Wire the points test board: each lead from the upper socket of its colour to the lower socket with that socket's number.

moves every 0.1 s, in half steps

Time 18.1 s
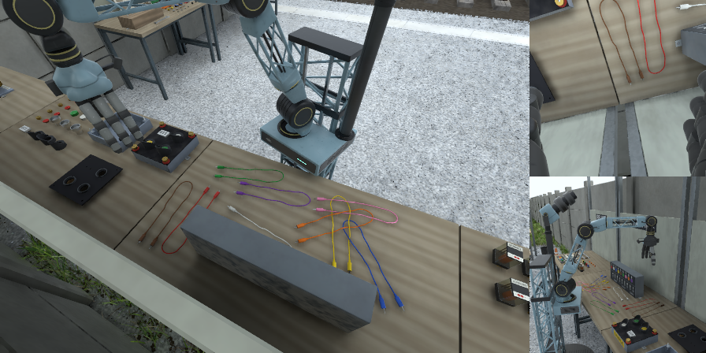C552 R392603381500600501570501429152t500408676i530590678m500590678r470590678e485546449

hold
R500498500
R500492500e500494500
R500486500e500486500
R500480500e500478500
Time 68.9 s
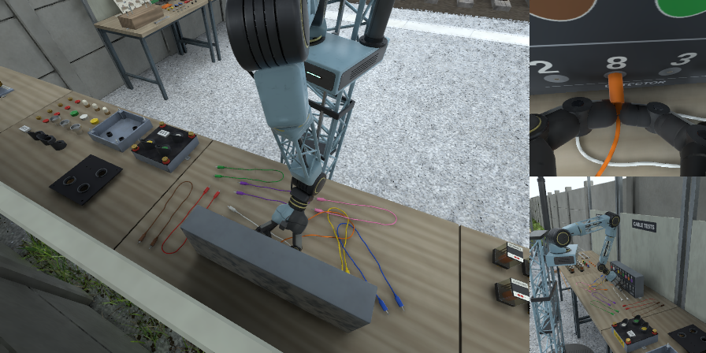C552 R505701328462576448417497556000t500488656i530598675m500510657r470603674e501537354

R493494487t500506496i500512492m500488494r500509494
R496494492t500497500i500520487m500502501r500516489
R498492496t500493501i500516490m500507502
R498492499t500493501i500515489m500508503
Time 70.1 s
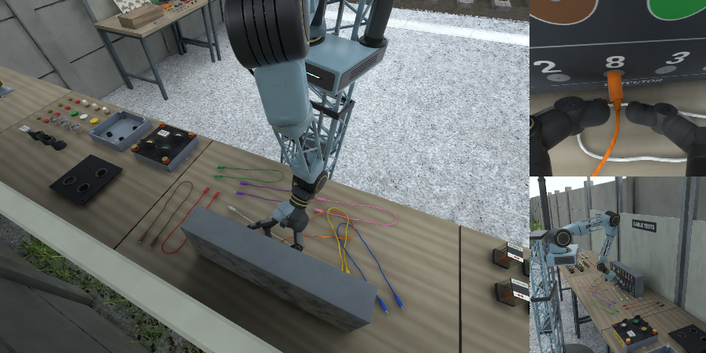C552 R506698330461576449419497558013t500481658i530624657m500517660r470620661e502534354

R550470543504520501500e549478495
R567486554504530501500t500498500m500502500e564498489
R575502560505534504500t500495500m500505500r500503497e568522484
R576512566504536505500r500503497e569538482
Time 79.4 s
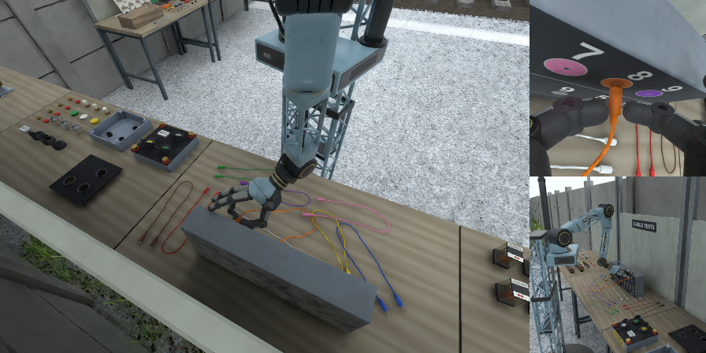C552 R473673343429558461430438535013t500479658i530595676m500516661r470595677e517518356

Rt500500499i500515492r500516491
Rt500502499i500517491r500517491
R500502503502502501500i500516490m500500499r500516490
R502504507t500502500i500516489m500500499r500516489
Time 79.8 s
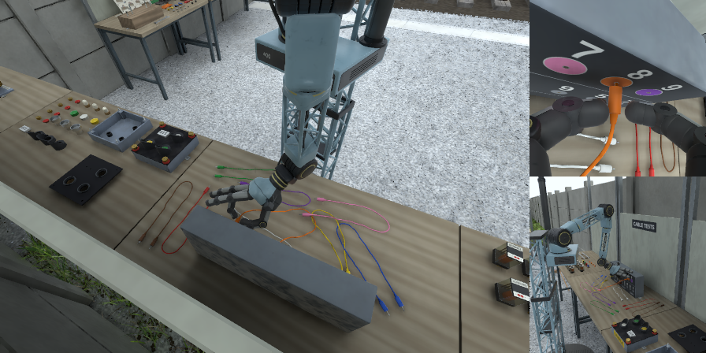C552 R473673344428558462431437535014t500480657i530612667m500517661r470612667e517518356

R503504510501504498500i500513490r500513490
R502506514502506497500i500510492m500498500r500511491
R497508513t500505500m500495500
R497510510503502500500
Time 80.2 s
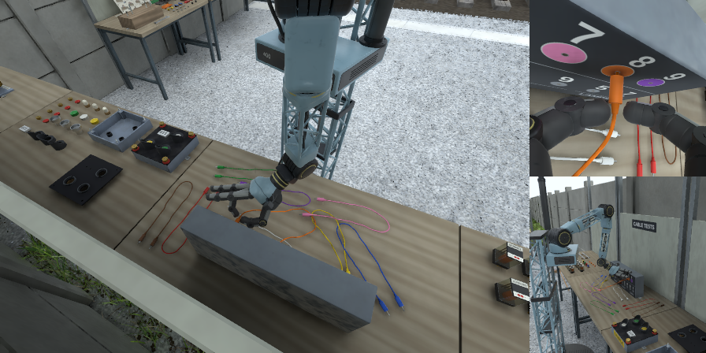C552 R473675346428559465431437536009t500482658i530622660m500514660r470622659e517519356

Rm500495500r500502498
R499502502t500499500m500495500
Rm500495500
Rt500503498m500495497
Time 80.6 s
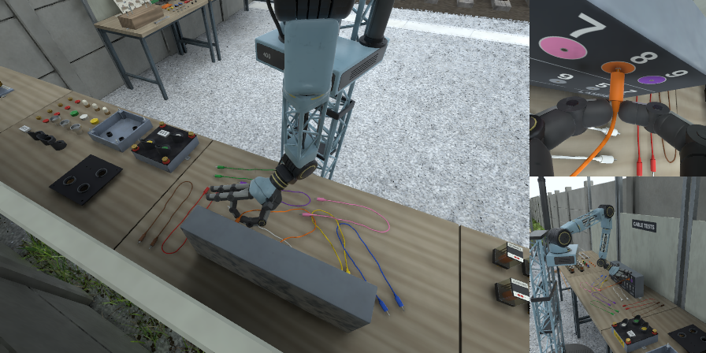C552 R473675347428560465431437536004t500482658i530622660m500510661r470621660e516520355

Rt500511494i500499500m500485490r500499500
Rt500518490i500496504m500476482r500496503
Ri500492506m500475482r500492506
R498498499t500513493i500491507m500480487r500492506
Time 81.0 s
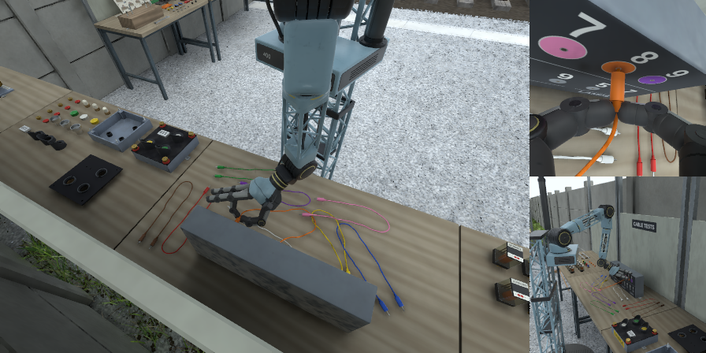C552 R473676347428560466431437536000t500486657i530615665m500509660r470612668e516520355

R498500496t500510495i500492506m500485491r500493505
R496500492t500509496i500492505m500486492
R491502488t500511494i500496503m500483489
R489502484t500512493m500481487r500501499
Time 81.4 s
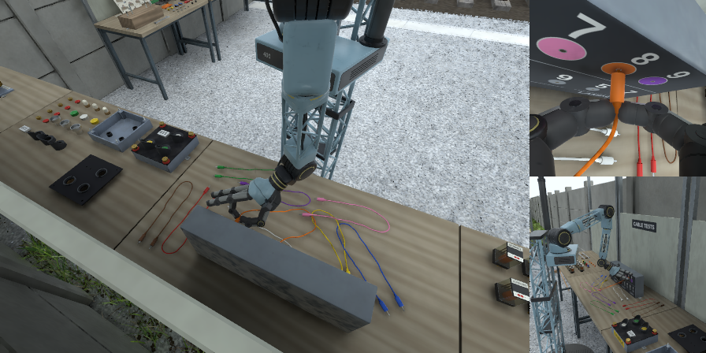C552 R472676346428560466431437536000t500486657i530608670m500509659r470606672e516520355

R488502483t500514492i500497502m500478485
R487502480t500515491i500499500m500476484
R487500477t500517491m500474483
R485500473r500505497
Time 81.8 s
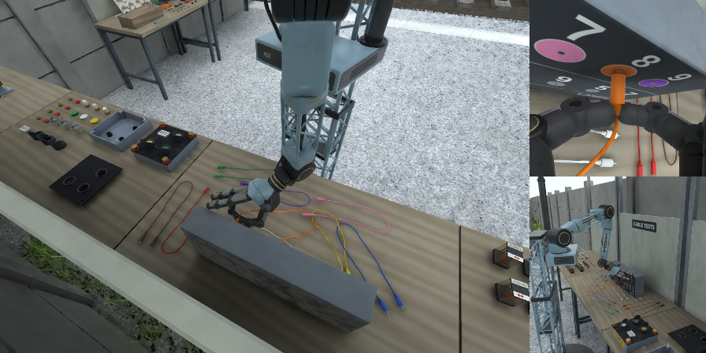C552 R472676345428560465431437536000t500487656i530602674m500509658r470603674e515521355

hold
R490500480i500506496
hold
hold
R494498485t500514493i500508495m500477486r500502499
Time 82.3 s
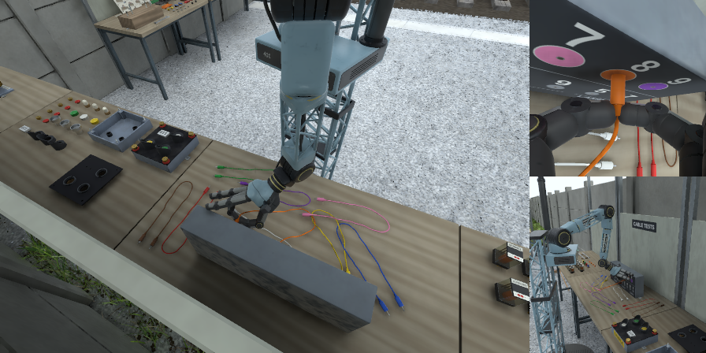C552 R471676345428560465431437536000t500487655i530602674m500509657r470608671e515521355

R497496490t500506498m500489494r500505496
R500496493t500497502i500515489m500503501r500514489
R502496497t500494502i500518486m500508502r500513490
R503498500t500494502i500516487m500508502
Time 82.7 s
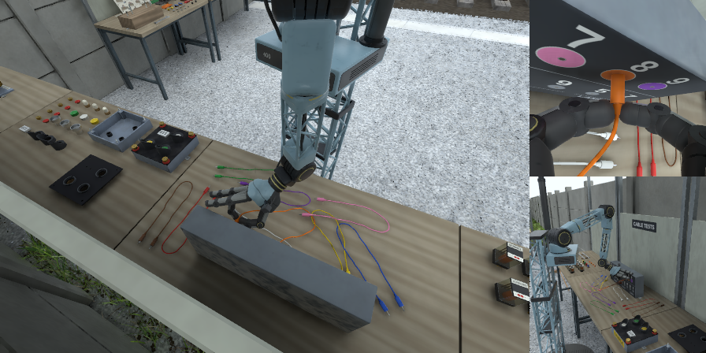C552 R472676345428560465431437536004t500484656i530612667m500512659r470614666e516520355

R502500504t500494502i500513489m500508502r500507494
Rt500497501i500508493m500503501r500505496
Rt500499500i500505496r500505496
Rt500501500i500504496m500499500
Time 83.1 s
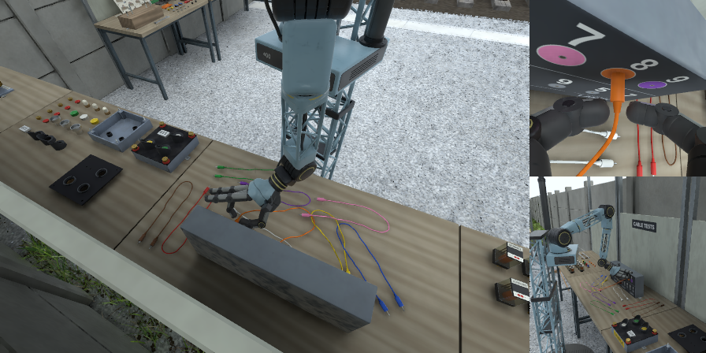C552 R472676345428560465431437536015t500480658i530623659m500518660r470620661e516520355

Ri500502498r500505496
Ri500501499
R502496504m500499500
R516484522497500498500r500502498
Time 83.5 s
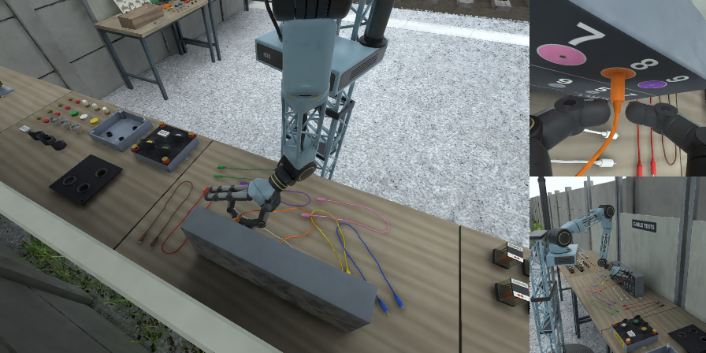C552 R472675345428560465431437536013t500481658i530625657m500518660r470623659e516519356

R534470538496498492500
R556460535492492484500
R575460520490490477500t500498500m500502500
R591478497489490474500t500495500m500505500
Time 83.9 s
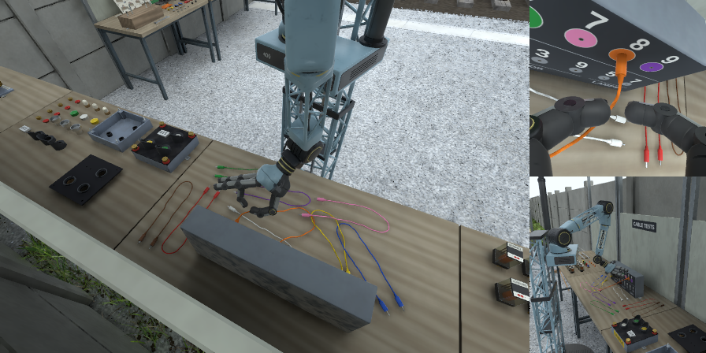C552 R484668352436565459423447536013t500481658i530625657m500517660r470623659e516510359

R598498474489490474500
R600512461490490477500e516496499
R598520457492492481500e523508493
R598526457493492482500e526520489
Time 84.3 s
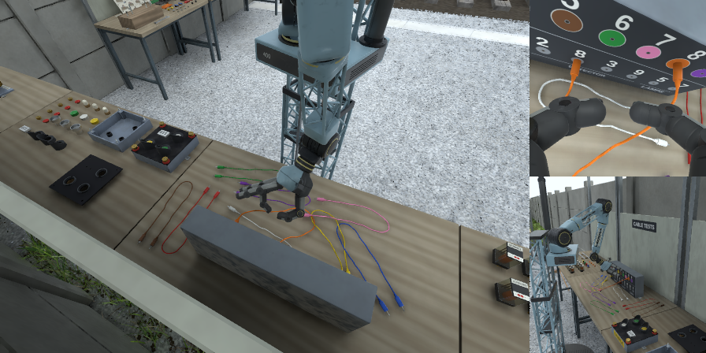C552 R505670345450571451414463534022t500476658i530625657m500522660r470623659e519508360

R596530457492492484500e521526486
R592532455492492484500e524530485
R594534456492494484500
R594534456494494485500
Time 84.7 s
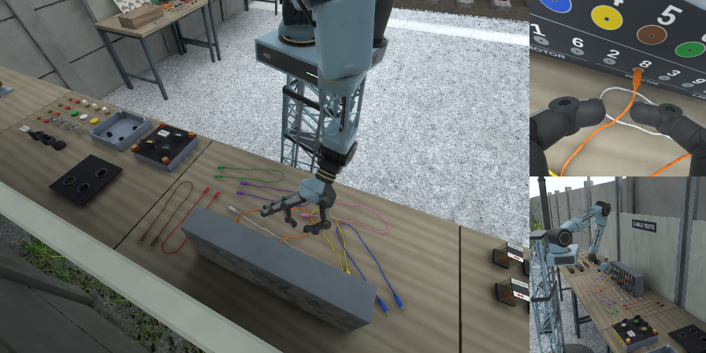C552 R526676335461573445408475531022t500476658i530625657m500522660r470623659e525515357

R593538458494494485500
R592540459493494487500
R590542461494494488500
R592546462494492488500
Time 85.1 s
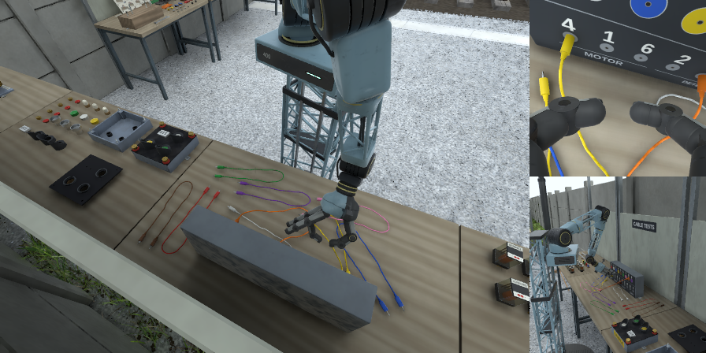C552 R546685326470574440405484529022t500476658i530625657m500522660r470623659e531525353

R586548463494494488500
R578552471496496492500
R565552477e547556491
R547550488
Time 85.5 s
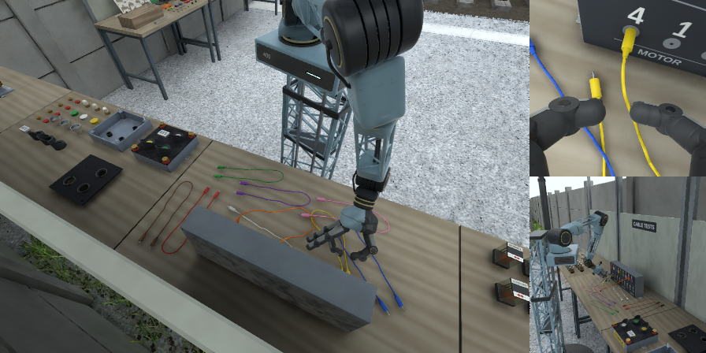C552 R563696319475574437404490526022t500476658i530625657m500522660r470623659e540537350

R526544495
R508528499
hold
hold
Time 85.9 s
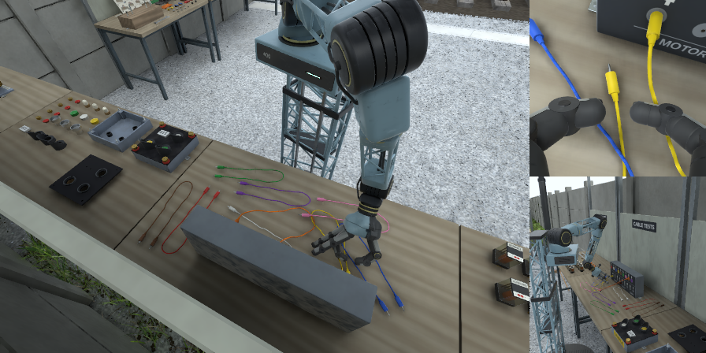C552 R567702318475574437404490526022t500476658i530625657m500522660r470623659e543544349

hold
R496506489505492496500
R494512478512486494500
R491516473515486494500
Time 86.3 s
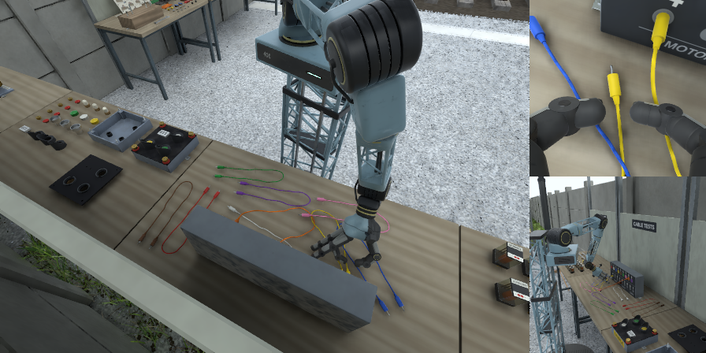C552 R567704316480577439403491521022t500476658i530625657m500522660r470623659e540543349

R492518474512488494500
R495520481507492498500
R499520489
R500518497
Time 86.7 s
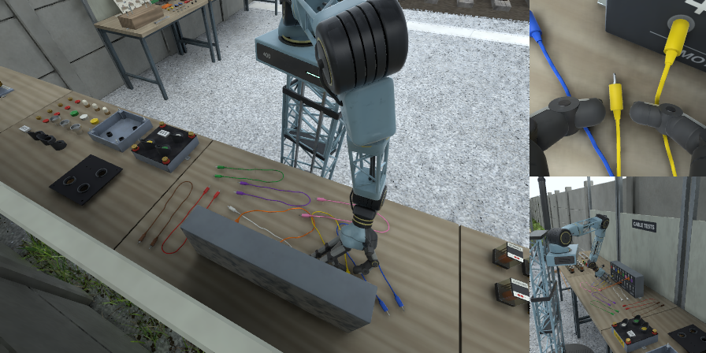C552 R566708312485581443401492515022t500476658i530625657m500522660r470623659e536544349

R500514500t500503500m500498500r500502498
R499512502t500507500m500495500
R499510502t500506500
Rm500495500
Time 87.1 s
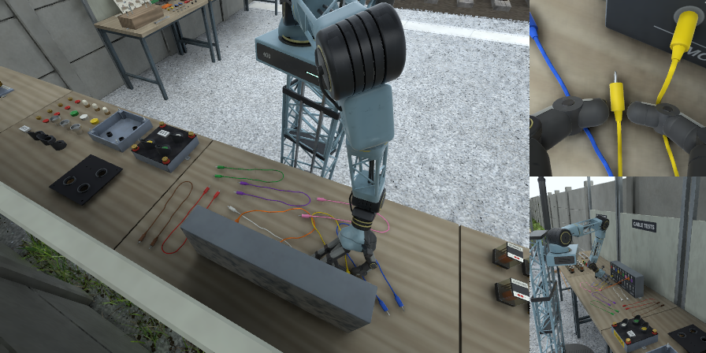C552 R565711312484581443401491515015t500480658i530625657m500518660r470623658e537546349

Rt500503500m500495500
R499504502500500497500t500503500m500495500
Rt500503500m500495500
Rt500504500m500498500
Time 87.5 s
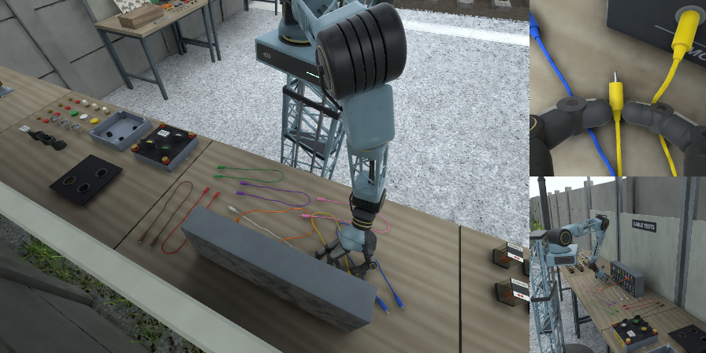C552 R566711312485581443401491514008t500483658i530625657m500514660r470624658e537546349

Rt500502498i500499501m500495497r500501499
Rt500503498i500496503m500494497r500499501
R497502500i500495504r500498502
R499494502i500495504
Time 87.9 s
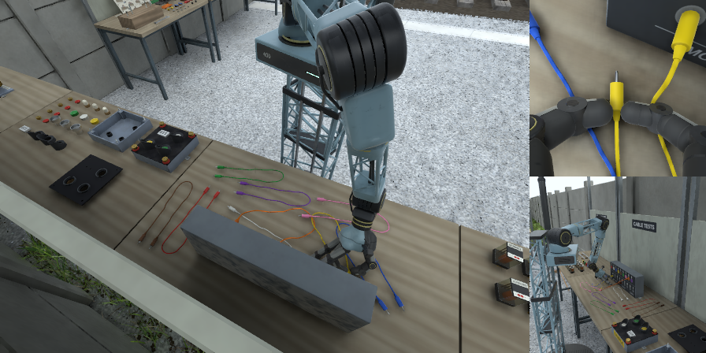C552 R566711312484581443401491514007t500483658i530621660m500513660r470623658e537546349

R500484503i500496503r500497502
R500474507t500504498i500496503m500493497r500497503
R501466511i500495504r500497502
R503458512t500505497i500494504m500492496r500494505
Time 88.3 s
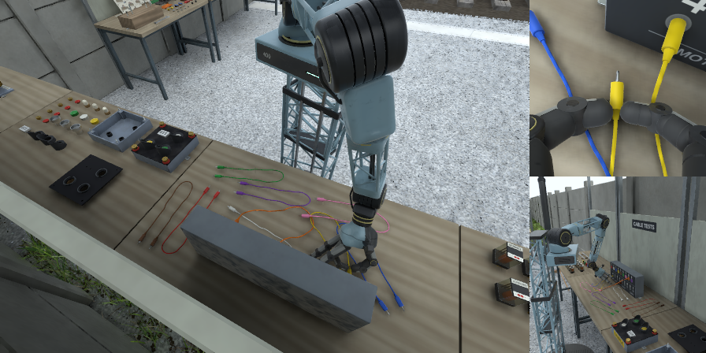C552 R566706313485581443401492514006t500483658i530617663m500513660r470620661e536542349

R501456511t500506497i500493505m500491495r500493506
R500470507i500492505m500490495r500492506
Rt500507496i500493505r500495504
Ri500492505m500489494
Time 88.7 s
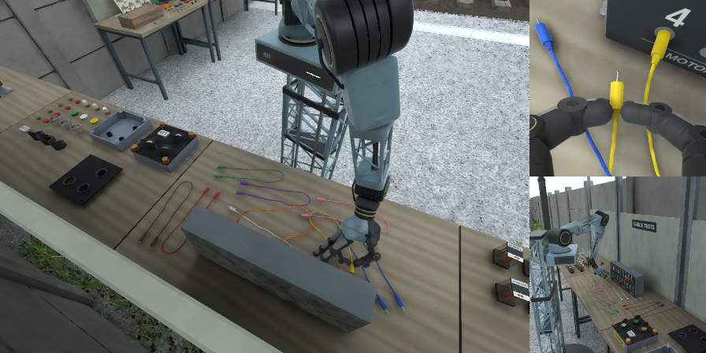C552 R566700315485581443401492515006t500483658i530609669m500512660r470610669e535536350

Rt500508495i500492504m500488493r500501499
R498496503i500492504m500487493r500499500
R492476504501504508500i500492504
R482456507504510518500r500495503
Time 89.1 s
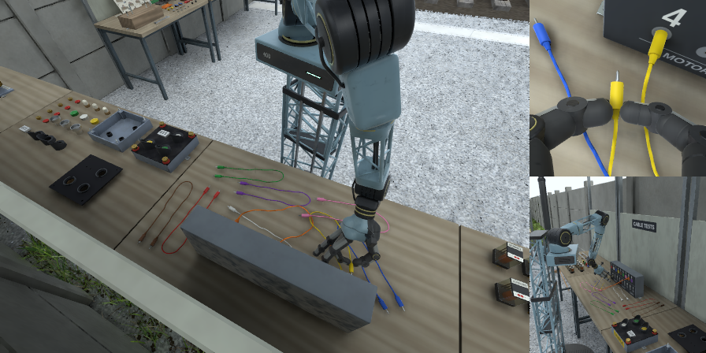C552 R565698315483580443402490516006t500483658i530600674m500512660r470609669e536534351

R467444517508514526500t500509495i500496502m500486492r500493504e563442520
R449444527508518532500t500510494m500484491r500493504
R436446534510520533500t500511494m500483490
R426452541510520533500i500502500r500497501
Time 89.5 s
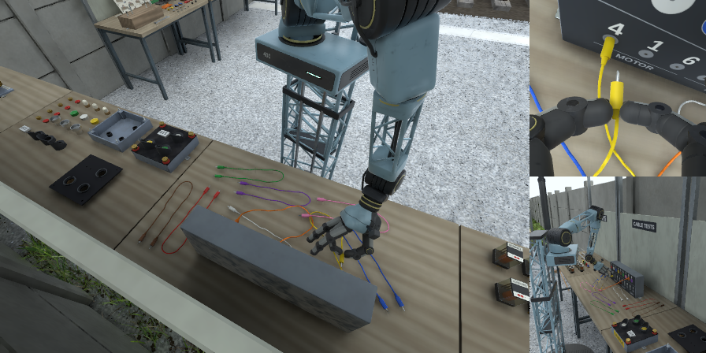C552 R555687320461578451408470525006t500483659i530596675m500512660r470602673e547522355

R418452541509518534500t500512493i500503499m500482489
R416454537509518534500i500504498
R419458524510518533500t500513492i500503498m500481488r500501499
R426464508508516529500m500480488
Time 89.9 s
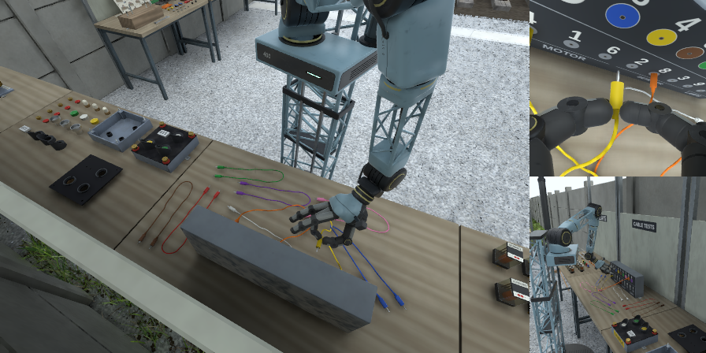C552 R537677327438568461422448533006t500483659i530600674m500512660r470600674e550517357

R440476489507512523500t500514491m500480487
R457486477505510516500
R477494480503506510500t500515491i500499501m500478486r500498501
Rt500512493i500495502m500483490r500495503
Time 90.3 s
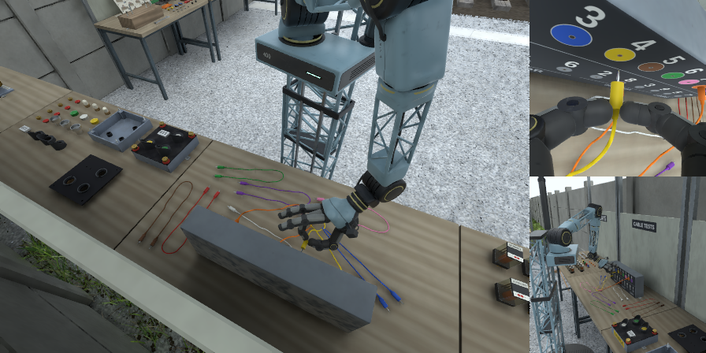C552 R527673324428562469431438536006t500483659i530601673m500512660r470601673e549518356

R499500502t500509495i500493503m500487493r500493503
hold
hold
hold
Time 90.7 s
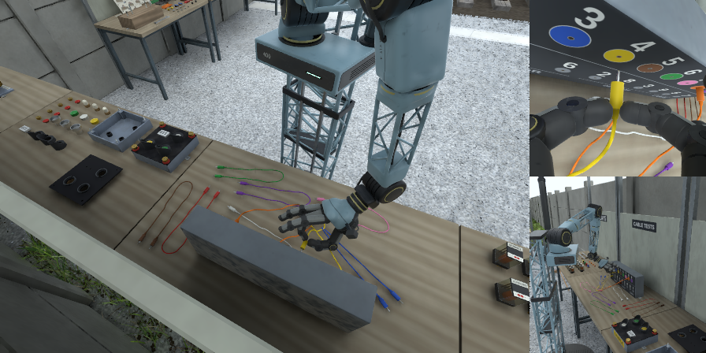C552 R527673324427561469431437536006t500483659i530595676m500512661r470594676e549519356

R498500496
R495500494501500498500
R492500491
R492498491501498498500
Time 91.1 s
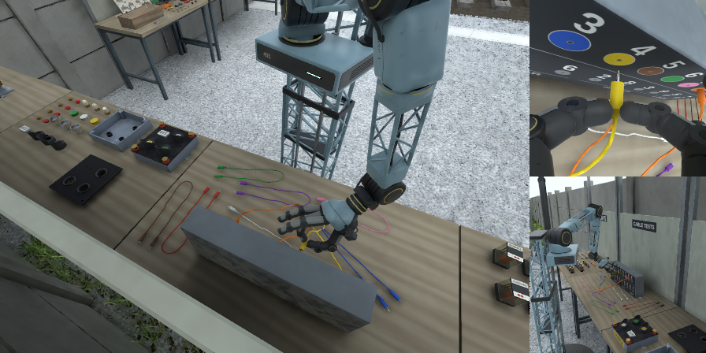C552 R526673323428562469431437536006t500483659i530594676m500512661r470594676e548519356

R493498490503498500500
R494500491
R494500491
R495500494
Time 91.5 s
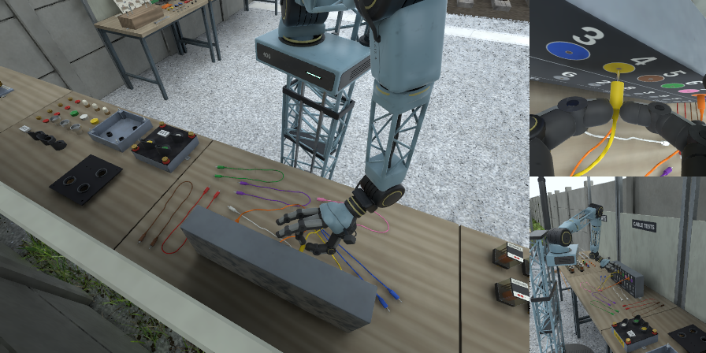C552 R525673321428562469431437535006t500483659i530594676m500512661r470594676e547518356

R496500495
R496500495
R496500495
Rt500510494m500486492r500501500
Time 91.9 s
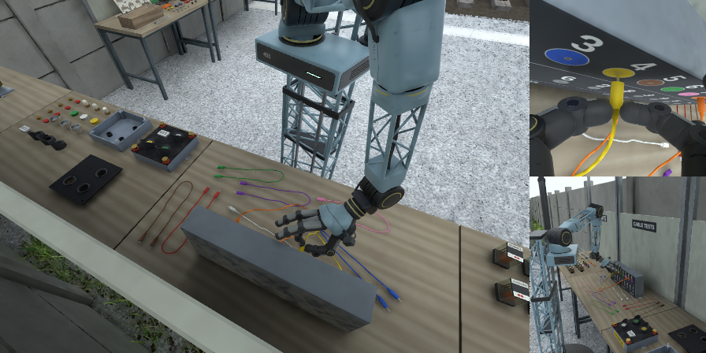C552 R524673320428562469431437535006t500483659i530594676m500512660r470594676e546519356

Rt500511493m500484490
Rt500513492m500481489
Rt500514491m500479487
R498498496t500517488m500474482
R495498494t500519487m500473481
R494498491t500520487m500472480
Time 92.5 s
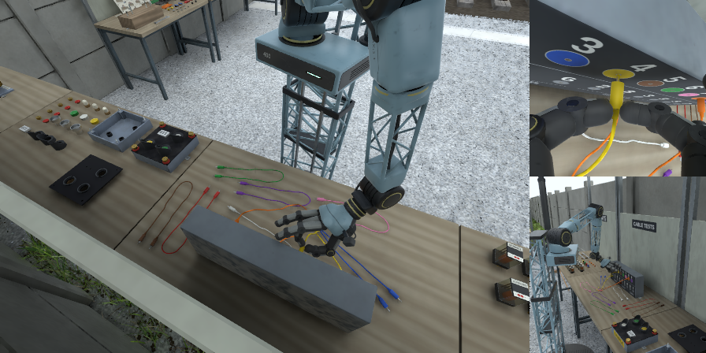C552 R524673320428562469430437535006t500483659i530594676m500512660r470595676e546519356

R494498488
R494498491t500514491m500479487
Rt500504498m500493497
Rt500499500m500500501
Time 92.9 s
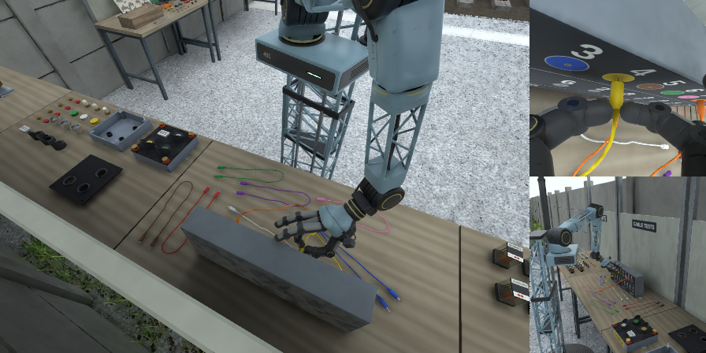C552 R524673319428563469430437534006t500483659i530594676m500512660r470595676e546518356

R495500494m500501500
Rt500498500
Rt500498500m500502500
Rt500496500i500502499m500504500r500502499
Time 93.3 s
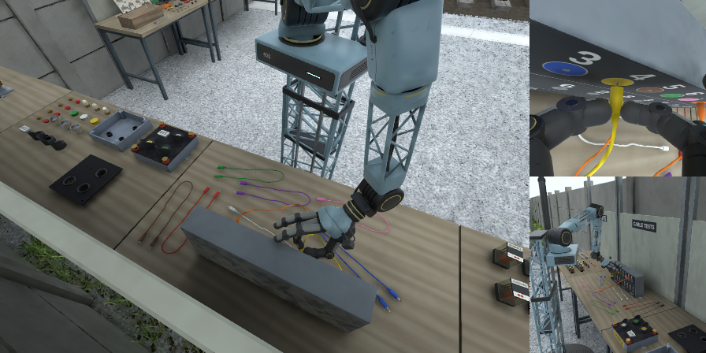C552 R523673318428562469431437535008t500482659i530594676m500513661r470595676e545519356

Rt500498500i500513494m500504500r500512494
Rt500499499i500520489r500520489
Rr500520488
Rt500501499i500516489r500517488
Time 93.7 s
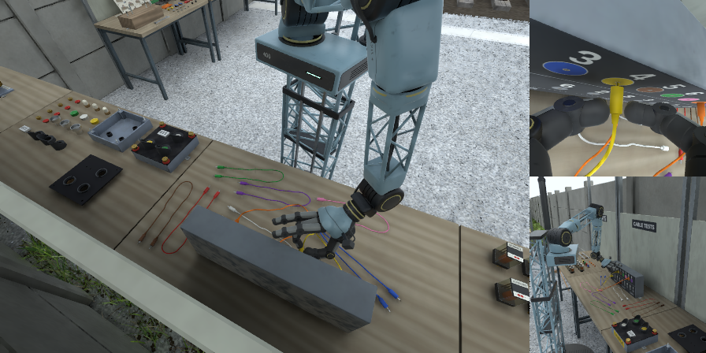C552 R523673318428562469431437535013t500480658i530611668m500517661r470612667e546519356

R500500503i500513490r500512491
R500502507497502500500
R501506511i500506495r500504496
R500508513497504500500t500502500m500497499r500502498
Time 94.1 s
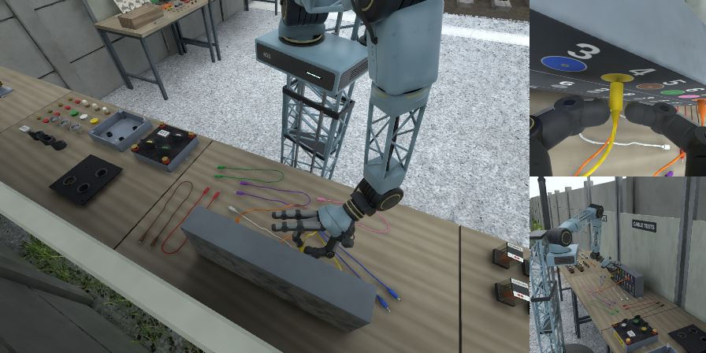C552 R523674319428562469431437536013t500481658i530623658m500517661r470623658e546519356

R497508513t500505500m500494499
R497508510499502502500
R498506506t500505500m500495500
Rt500499500m500495500
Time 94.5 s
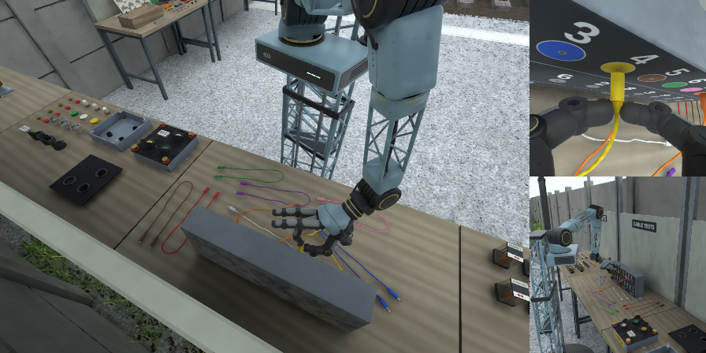C552 R523675321427561470432437538004t500484658i530625657m500512660r470625656e547521355

Rt500503498i500498501m500493497r500498502
Rt500511493i500494505m500483489r500493506
R498500499t500516490i500493506m500476483
Rt500516490i500492506r500493506
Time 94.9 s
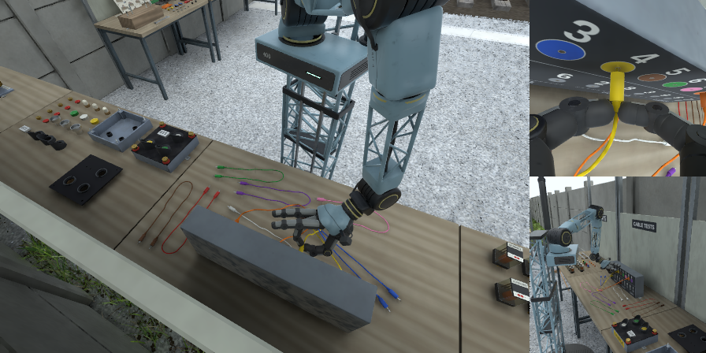C552 R523676321427561470432437538001t500485658i530620661m500509659r470620661e547521355

Rt500512493i500492506m500482489r500492506
R498498499i500492506r500492506
R495500496t500514492i500492505m500480487r500492506
R493500492t500515490i500492505m500478485r500492505
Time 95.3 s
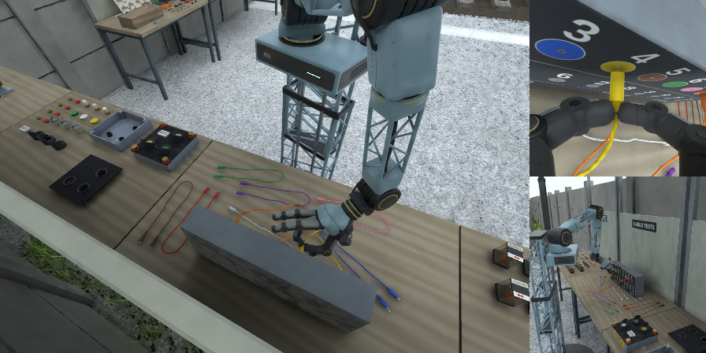C552 R523676321427561470432437538000t500486658i530611667m500509659r470612667e547521355

R490500487t500517489i500492505m500475483r500492505
R487500485t500517489i500492505m500474482r500493504
R486500482i500492505r500493504
R486500479i500492504r500494503
